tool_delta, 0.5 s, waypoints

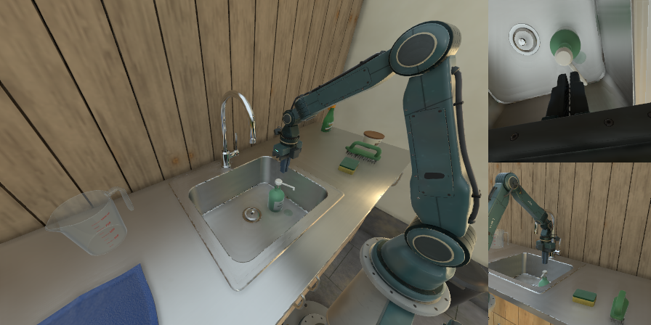R 165 409 555, 0 100 0, 83 0 56, 4. Camera 645, 0 56 83, 100 0 0

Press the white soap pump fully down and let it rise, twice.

R469517444500500505576
